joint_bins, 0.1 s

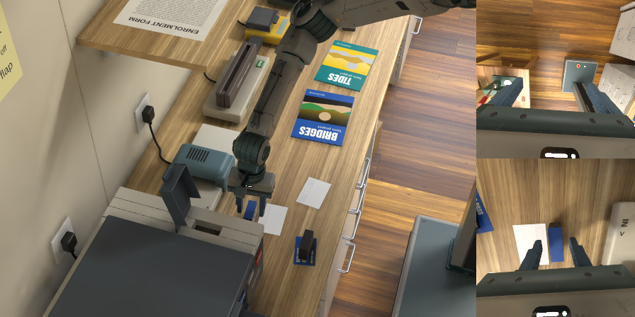R joints -21 55 82 59 -59 -14, 340 -630 45, 9 1 -100, 10 -100 0, 46. L joints -11 147 119 139 -56 19, 450 378 581, 0 0 -100, 0 -100 0, 110. Torso joints 927. Camera 1429 -252 1493, -63 -24 -74, -33 94 -2

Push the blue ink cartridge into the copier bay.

128 128 128 128 128 128 14 128 128 128 128 128 128 255 128
